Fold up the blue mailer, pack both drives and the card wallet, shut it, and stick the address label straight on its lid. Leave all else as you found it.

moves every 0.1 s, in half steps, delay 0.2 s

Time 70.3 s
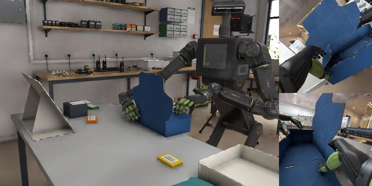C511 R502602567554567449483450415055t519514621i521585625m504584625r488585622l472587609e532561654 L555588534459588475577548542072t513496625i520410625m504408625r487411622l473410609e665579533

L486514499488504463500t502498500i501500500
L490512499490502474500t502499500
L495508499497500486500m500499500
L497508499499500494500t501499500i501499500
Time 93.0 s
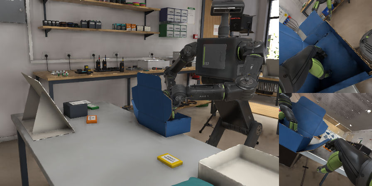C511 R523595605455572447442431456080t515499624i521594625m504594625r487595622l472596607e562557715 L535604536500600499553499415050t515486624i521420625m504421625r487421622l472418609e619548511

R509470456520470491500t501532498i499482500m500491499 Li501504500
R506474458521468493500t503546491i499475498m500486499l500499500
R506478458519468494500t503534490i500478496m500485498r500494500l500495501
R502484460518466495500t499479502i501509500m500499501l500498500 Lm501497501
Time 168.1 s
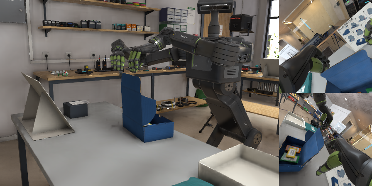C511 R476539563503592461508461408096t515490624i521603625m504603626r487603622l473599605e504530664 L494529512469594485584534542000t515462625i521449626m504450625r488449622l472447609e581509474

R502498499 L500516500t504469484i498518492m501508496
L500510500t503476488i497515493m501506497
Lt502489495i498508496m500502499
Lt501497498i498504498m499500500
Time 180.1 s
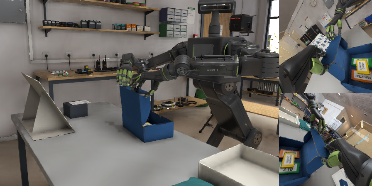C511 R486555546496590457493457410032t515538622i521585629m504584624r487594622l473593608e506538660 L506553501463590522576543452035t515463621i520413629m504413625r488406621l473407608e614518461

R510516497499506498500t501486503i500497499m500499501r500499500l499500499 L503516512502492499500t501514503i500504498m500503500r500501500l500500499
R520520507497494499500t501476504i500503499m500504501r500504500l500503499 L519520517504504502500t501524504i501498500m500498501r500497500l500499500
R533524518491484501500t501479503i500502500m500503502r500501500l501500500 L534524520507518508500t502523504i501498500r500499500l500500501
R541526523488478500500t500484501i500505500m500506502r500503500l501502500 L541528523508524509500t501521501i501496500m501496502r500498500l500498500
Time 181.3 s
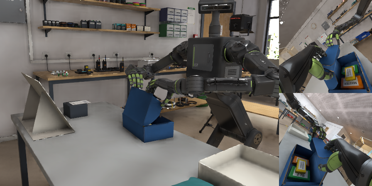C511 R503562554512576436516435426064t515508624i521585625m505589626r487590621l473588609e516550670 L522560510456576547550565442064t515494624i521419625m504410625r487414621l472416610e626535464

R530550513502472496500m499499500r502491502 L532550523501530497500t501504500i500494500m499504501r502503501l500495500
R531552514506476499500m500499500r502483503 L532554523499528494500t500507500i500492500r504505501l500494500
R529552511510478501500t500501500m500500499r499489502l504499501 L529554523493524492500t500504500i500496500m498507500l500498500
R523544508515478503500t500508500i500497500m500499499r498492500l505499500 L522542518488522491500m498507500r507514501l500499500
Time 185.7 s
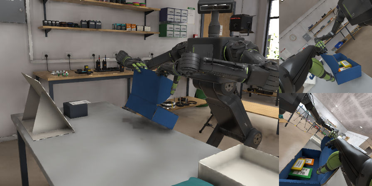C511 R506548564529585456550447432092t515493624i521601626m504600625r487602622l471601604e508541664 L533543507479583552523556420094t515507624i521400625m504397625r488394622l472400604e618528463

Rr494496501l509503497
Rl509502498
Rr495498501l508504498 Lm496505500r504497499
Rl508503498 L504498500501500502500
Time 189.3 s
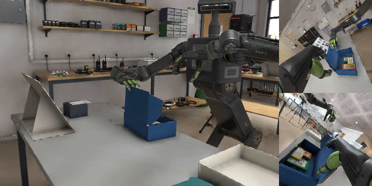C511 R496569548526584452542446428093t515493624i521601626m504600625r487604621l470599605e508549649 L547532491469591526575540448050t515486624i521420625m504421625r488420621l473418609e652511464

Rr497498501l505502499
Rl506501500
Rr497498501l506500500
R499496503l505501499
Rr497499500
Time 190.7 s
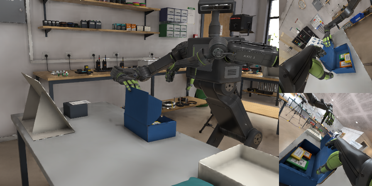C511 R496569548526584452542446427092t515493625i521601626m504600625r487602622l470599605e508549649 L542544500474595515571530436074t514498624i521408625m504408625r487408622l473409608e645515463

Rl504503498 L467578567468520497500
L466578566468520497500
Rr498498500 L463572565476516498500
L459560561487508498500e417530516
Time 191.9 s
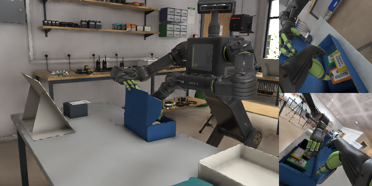C511 R496569548526584452542446427093t515493625i521601626m504600625r488601622l470600605e509549650 L517589531479597489556502417076t515499624i521408625m504408625r487407622l473406607e600538470

L499528498
L503524501
Rl505501500 L497520499
Rr496500500 L491510496
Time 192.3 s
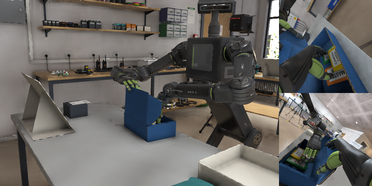C511 R496568548526584452543446428093t515493625i521601626m504600625r488600622l472598606e509549650 L515599529479597489556503417076t515499624i521408625m504408625r487407622l473406607e600543473

Rl504501499 L487508489t500499500
Rr496500500l505500501 L483508487t499498500
Rr496500500l505499501 L481506488501500502500
L483506487t498496501
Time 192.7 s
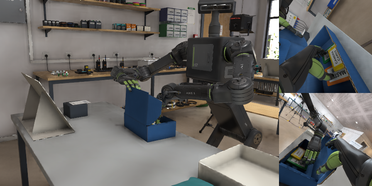C511 R496569548526584452543446427093t515493625i521601626m504600625r488601622l471599605e509549650 L513600529479597488556502417079t516501624i521408625m504408625r487407622l473406607e598544474

Rl504500500 L487506489
Rl504500500 L494506494t497495501
Lt497494501
hold
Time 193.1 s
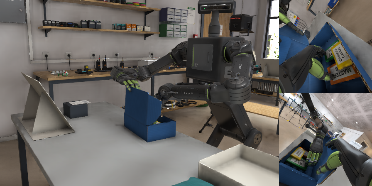C511 R496569548526584452543446428093t515493625i521601626m504600625r488601622l471599605e509549650 L510600527479597488557501418079t516502624i521408625m504408625r487407622l473406607e596543474

Lt498493500
Rl504500500 L504502502t498494500i500499500m500499500r500499500l499498499
Rr496501500 L509490511
Rl504501500 L518484520t500496501m500499500r500499500
L530488524t501501500m500499500l500501500
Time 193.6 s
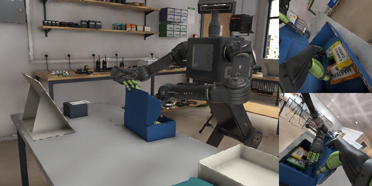C511 R496569548526584452543446428093t515493625i521601626m504600625r487601622l470599605e508549650 L510600527479597488556501417076t513498624i521407625m504407625r487407622l472405607e596543474

Rr497500499l504501499 L533500521t502504500
L519512510l501502501
Rl504502499 L505518501
Rr497501500 L501520502
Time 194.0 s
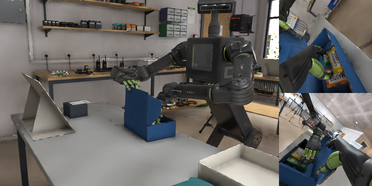C511 R496569548526584452543446428093t515493625i521601626m504600625r487601621l470598605e508549650 L515599531478597488556503417076t514498625i521407625m504406625r487406622l472406607e599544473

Rl504503499 L498524497l500499500
Rr497501500l504503499 L492524491l499498499
Rl504502499 L486522483
Rl504502499 L482522480t500495501
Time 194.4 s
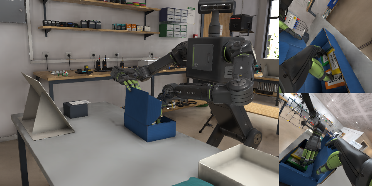C511 R496569548526584452543446427093t515493625i521601626m504600625r487602621l470599605e509549650 L515600532478597487556502417082t514503624i521407625m504406625r487406622l473406607e598545474

L482524480t497494501e494500501
Rr497500501l504502499 L482524480t495492501
L485524481t494490501
Rr497499500 Lt493488501i500501501
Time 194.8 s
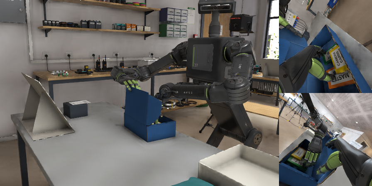C511 R496569548526584452543446427093t515493625i521601626m504600625r487602621l470600605e508549649 L511600530480597487557501418085t520506624i521406625m504406625r487406622l473408608e595544475

Lt492487501
Lt491487501i500502501
R499498498 Lt495488501
Rr498500500 L501514495t500489501i500505500m500505500r500505500l500502501
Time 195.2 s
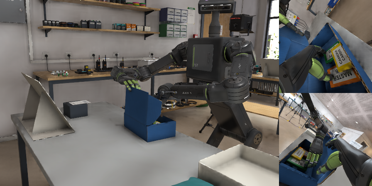C511 R496569548526584452542446427093t515493625i521601626m504600625r487601621l470600605e508550649 L509600529479597488557502418082t515503624i521405625m504406625r487406622l473408608e595543475

L504496495t502492501
L512482493501504502500m500505500r500505500
Rl505502499 L524476486499508505500t502496500i500505500
Rr497500501 L537480476495512507500t501497500i500502500
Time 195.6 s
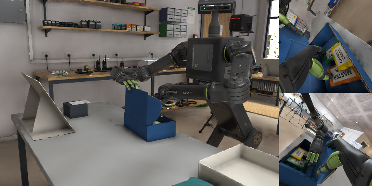C511 R495569548526584452542446427093t515493625i521601626m504600625r488601621l470600605e508550649 L510600528479597488556502417071t514496624i521409625m504411625r487411622l473410609e595543474

L546492467493514508500t501499500i500503500
Rr497499501 L538504469495512507500
L521518484t500501500
Rr497499500l505501499 L505528497500502500500
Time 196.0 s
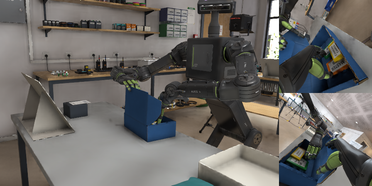C511 R496569548526584452542446427093t515493625i521601626m504600625r488602622l470600605e508550650 L517597522473595486549501413066t515493625i521412625m504412625r487412622l473410609e603540470

L500530500
Rl505500500 L499524503
hold
Rl506500500
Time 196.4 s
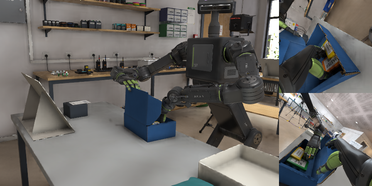C511 R496569548526584452542446427093t515493625i521601626m504600625r488602622l471600605e508550650 L518603520472595487547501412066t515494625i521413625m504412625r487412622l473410609e606542470

Lt500496500i500505500m500505500r500505500l500503500
Ll500504500
Rr496500500 Lt500496500i500505500m500505500r500505500l499504500
Rl505501499 Lt500501500i500505500m500505500r500505500l499505500
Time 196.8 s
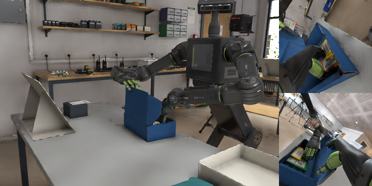C511 R496568548526584452542446427093t515493625i521601626m504600625r488601622l471599605e508550650 L518604521472595487547502412062t515493625i521415625m504416625r488415622l473412609e606542470

Rl504501499 Lt500501500i500505500m500505500r500505500l500505500
Rr496501499 Li500505500m500505500r500505500l500505500
Li500505500m500499500r500505500l500505500
Rl504502499 Li500505500r500505500l500505500
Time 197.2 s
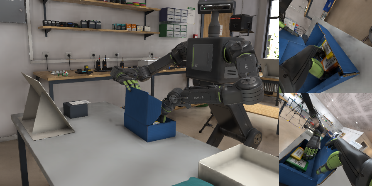C511 R496568548526584452543446428093t515493625i521601626m504600625r488601622l471599605e508549650 L518604521472595487547502412057t515493625i521420625m504421625r488421622l473419609e606542470

Li500505500r500505500l500505500
Rl504503499 Lt500494500i500502500m500503500r500502500l500502500
Lt501487499i500505499m500505499
Rl504502499 Lt501481499i500508499m500506499
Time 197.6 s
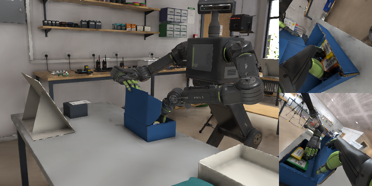C511 R496569548526584452543446427093t515493625i521601626m504600625r488601621l471600605e508550650 L518604521472595487547502412057t515493625i521422626m504420625r488427622l473425609e606542470

Li500509499r500501500
Rr496500501l503502499 Lt501481498i500512498m500507499r500504500l500502500
hold
L503500501t500482498
L502500499
Rr497499500 L493500495
Rl505501500 L483500491
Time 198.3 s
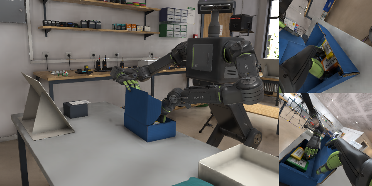C511 R496569548526584452542446427093t515493625i521601626m504600625r487602622l470600605e508550650 L518604521472595487547502412053t515491625i521423625m504423625r487427622l473427609e606542470

L479498487
Rl505502499 L479498487t500485499i499508499m500505499r500503499
Rl506500500 L486498492t500494500i500503500m500502500r500501500
Lt500501500i500499500m500499500r500499500l500499500
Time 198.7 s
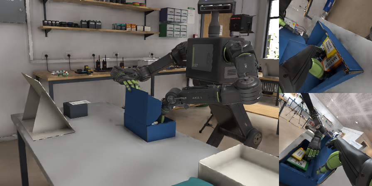C511 R496569548526584452542446427093t515493625i521601626m504600625r487602622l470600605e508550650 L515604519472595487547502412053t515491625i521423625m504423625r487427622l473427609e604542471

Rr498499500l505501499 Lt500503500i500497500m500497500r500496500l500497500
Lt500505500i500495500m500495500r500494500l500494500
Lt500506500i500490500m500490500r500485500l500487500
Lt499501500i500493500m500493500
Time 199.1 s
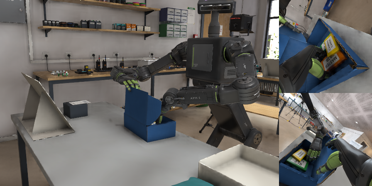C511 R496569548526584452542446427093t515493625i521601626m504600625r487601622l470600605e508550650 L513604518472595487547501412057t516493625i521421625m504421626r487426622l473426609e603542471

Rr497501500 L501498502t499498500r500492500
hold
Rl504503499 Lt500498500l500499500
hold
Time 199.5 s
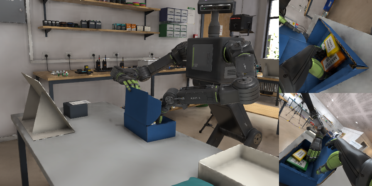C511 R496569548526584452543446427093t515493625i521601626m504600625r488601622l471599605e508549650 L513604518472595487547501412068t515496625i521413626m504413626r487412622l473413609e603542471

Rt499500499l504503499 Lm501499500l500499500
L501496502l500498500
L504480502
L506462506
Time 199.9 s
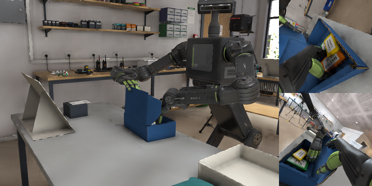C511 R496569548526584452542446427092t515493624i521601626m504600625r488602622l470601604e508550650 L513604518472595487547501412066t515494625i521413626m504413626r487412622l473411609e603542471

L500462523
Rl504501499 L492474546e472494507
Rt500500501 L485484562
L483490567
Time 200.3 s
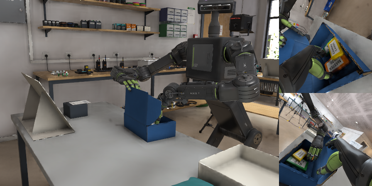C511 R496569548526584452542446427093t514493624i521601626m504600625r488601622l470600605e508550650 L513598521472595487547502412067t515494625i521413626m504412626r487412622l473411609e602541470

Rl504502499 L485500566
L485508559
L490506535
Rl504502499 L498500513
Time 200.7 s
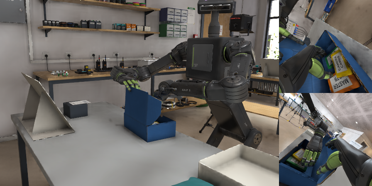C511 R496569548526584452543446427093t514493624i521601626m504600625r488601622l470600605e508550650 L509597535472595487547501412067t515494625i521413626m504412626r487412622l473411609e594542475

Rt501500500
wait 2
Rl504501500
hold
L503498498
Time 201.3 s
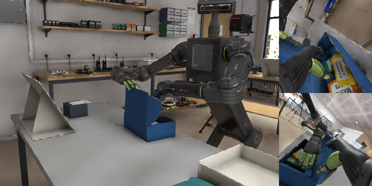C511 R496569548526584452542446427092t515493625i521601626m504600625r488602622l470601604e508550650 L508597539472595487547501412067t515494625i521413626m504412626r487412622l473411609e591544477

Rl505500501
Rr497499500l505500500
hold
Rl504501500
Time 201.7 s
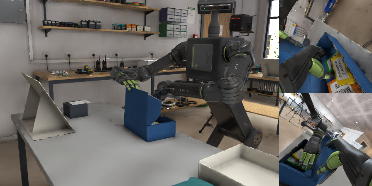C511 R496569548526584452542446427093t515493625i521601626m504600625r488602622l470601604e508550650 L509597538472595487547502412067t515494625i521413626m504412626r487412622l473411609e591544477

L500504500
L495514496
L493524495
L496528498
L500522500
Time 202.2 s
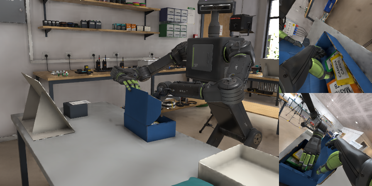C511 R496569548526584452543446427093t515493625i521601626m504600625r488601622l470600605e508550650 L508599538472595487547501412067t515494625i521413626m504412626r487412622l473411609e591545477

L503510501
hold
Rr497501500
Rl504502499 Lt500496500i500505500m500505500r500505500l500503500
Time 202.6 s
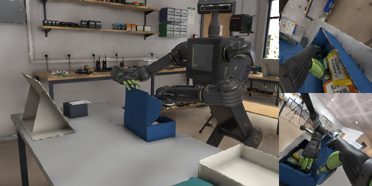C511 R496569548526584452543446427093t515493625i521601626m504600625r488601622l470600605e508550650 L507604537472595487547501412067t515494625i521413625m504412626r487412622l473411609e591547478

Rl504502499 Ll500503500
Lt500496500m500505500
Lt500496500i500505500m499505500r500505500
Rt499500500l504501500 Lt500496500i500505500m499505500r500505500
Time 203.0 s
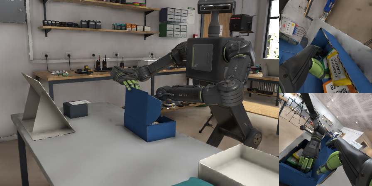C511 R496569548526584452543446427092t515493625i521601626m504600625r488602621l470601604e508550650 L507604537472595487547501412060t515491625i521416625m505416626r487416622l474416611e591547478

Rl504501500 Lt500496500i500505500m500500499r500505500l499495498
Lt501500500i500501500m500501500r500504500l499492498
Lt501493500i500503500m500503500
Rr497499501 Lt501486498i500506499m500505499l499495499
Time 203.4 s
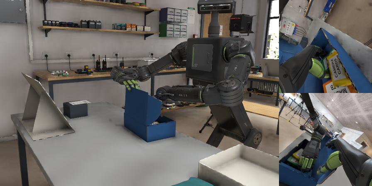C511 R496569548526584452542446427093t515493625i521601626m504600625r488602621l470601604e508550650 L507604537472595487547502412056t515490625i521419626m504418625r487422622l474416611e591547478

Rl504501500 Lt501482498i500509499m500506499
Rr497500500
Lt500482498i500511499m500507499r500504499
Ll500501500
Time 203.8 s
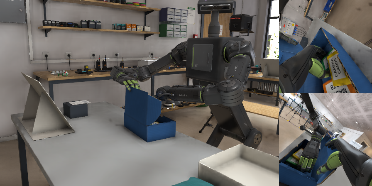C511 R496569548526584452543446427093t515493625i521601626m504600625r488601622l470600605e508550650 L507604537472595487547502412053t515488624i521419625m504419625r487423622l473410609e591547478

hold
L497498499
Rr497499500 L489498493i500510499r501502500l500501500
Rl505500500 L480498489
Rl505499500 L479498487
